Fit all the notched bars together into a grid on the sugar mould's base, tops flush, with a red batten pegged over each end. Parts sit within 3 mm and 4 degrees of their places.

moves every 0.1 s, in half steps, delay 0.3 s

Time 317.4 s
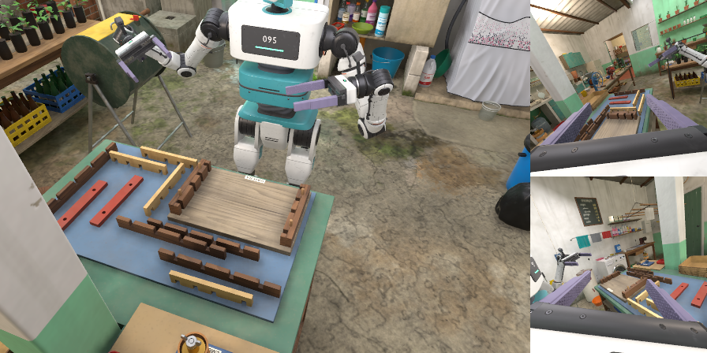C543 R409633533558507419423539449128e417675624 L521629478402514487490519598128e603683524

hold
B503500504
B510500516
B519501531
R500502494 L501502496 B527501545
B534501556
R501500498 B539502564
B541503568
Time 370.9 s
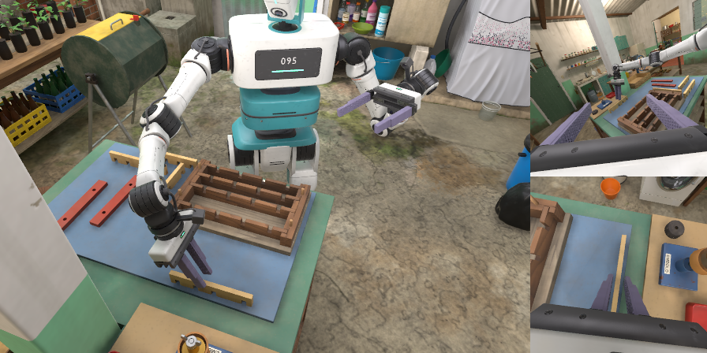C543 R467690367534593489470500405026e434632449 L564629451418514445447519583128e617683529

R502522499502502499500
R502530499
R502532499500500500500
R500528500
R500522500
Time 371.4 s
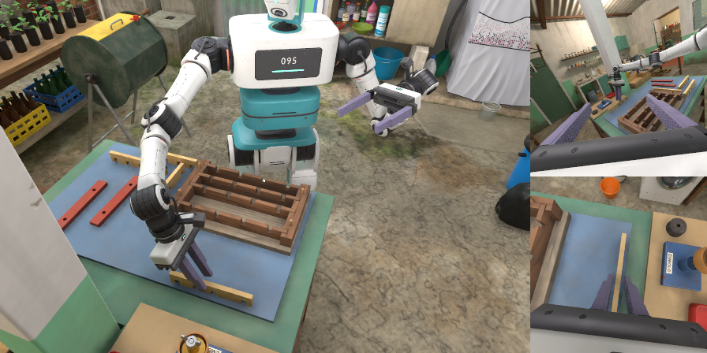C543 R468693367534593489469500405026e434633449 L564629451418514445447519583128e617683529

R500512500
hold
hold
R500500500500500500474
hold
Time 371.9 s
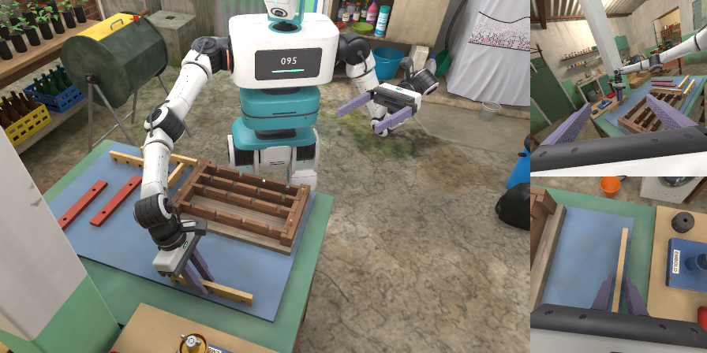C543 R468698367534593489469500405026e436635449 L564629451418514445447519583128e617683529

hold
hold
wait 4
R503482505
R512464513500504500500
R524458529500512500500
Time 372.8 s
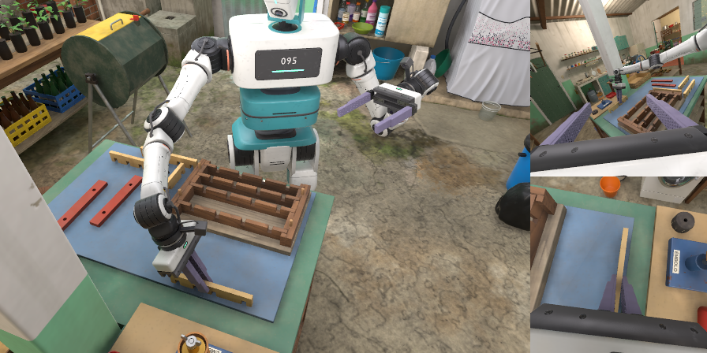C543 R468699367534593489469500405011e436635449 L564629451418514445447519583128e617683529

R535460545500520500500
R541464555499532498500e447524528
R549468560501544498500
R550472563501552498500
R550474565502554499500
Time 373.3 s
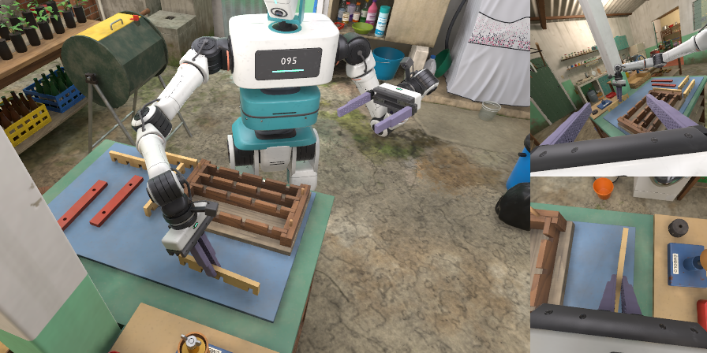C543 R474689375532594484458499409011e426637453 L564629451418514445447519583128e617683529

R550476565502552499500
R552476563502554499500
R552476563501554498500
R550476563501554498500
R548478566502556499500
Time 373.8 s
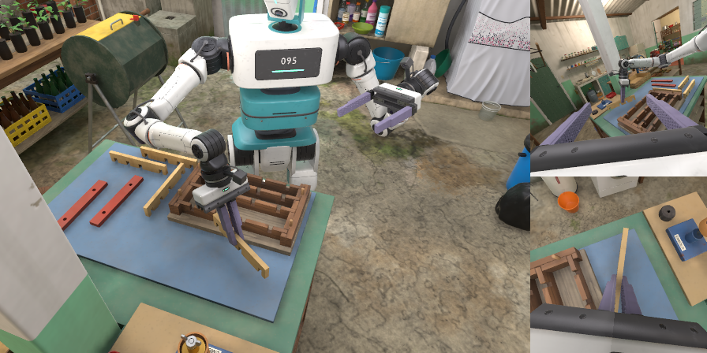C543 R487682392521593471420499440011e418641459 L564629451418514445447519583128e617683529

R548478566500556500500e554482469
R548476566500554500500e555460465
R547478568502554499500e561446463
R550486572502552499500e566440466
R552492573502548499500e575440472
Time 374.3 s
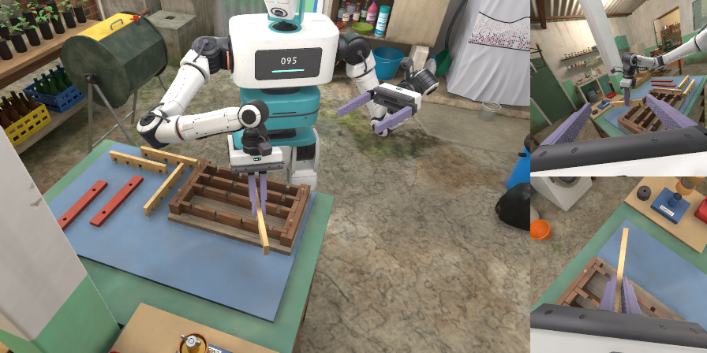C543 R501675410504593464401500489011e429640453 L564629451418514445447519583128e617682529

R548508566502538499500e565454481
R536530549501522498500e543470491
R520540528501510498500e515478496
R507540511e506478498
R503530503e496486499
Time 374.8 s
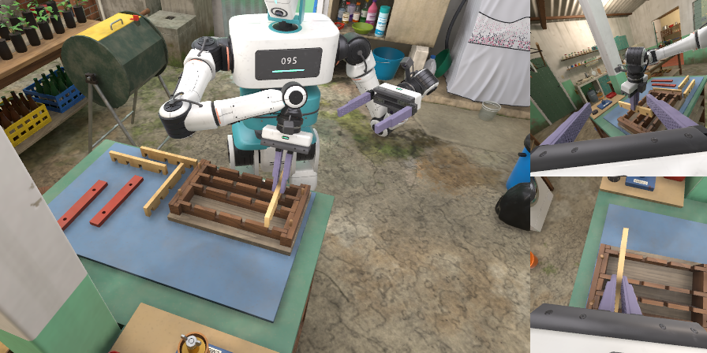C543 R514674429488593466405499530011e447626445 L564629451418514445447519583128e617683529

hold
hold
hold
hold
R499506498
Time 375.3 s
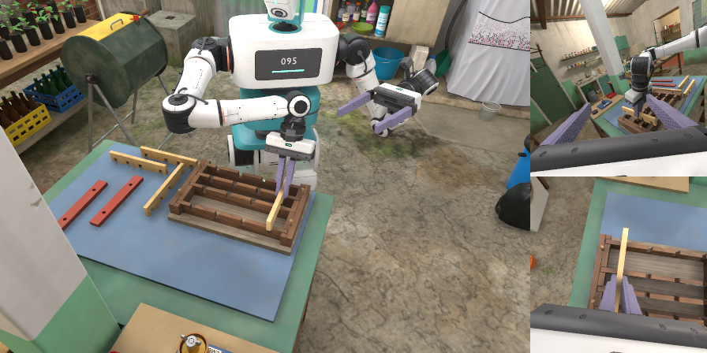C543 R516682431488594467406500533011e449621444 L564629451418514445447519583128e617683529

R499512498e500494500
R500514500e502486499
R500514500e502486499
R500518500
R500520500
R498518501
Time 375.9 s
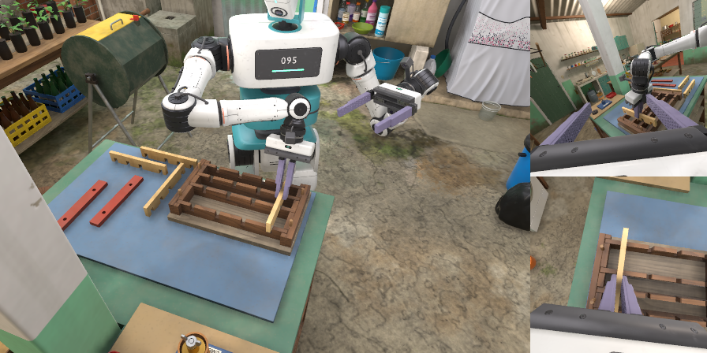C543 R516684431488593466406500533011e449620444 L564629451418514445447519583128e617682529

R500514500
R500512500
R500512500
R500518500
R500524500
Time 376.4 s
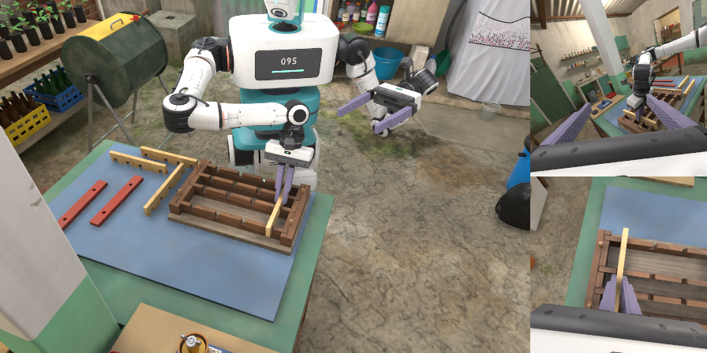C543 R516689431488593466406500533011e449621444 L564629451418514445447519583128e617683529

R500518500
R500512500
R500508500
R500504500
hold
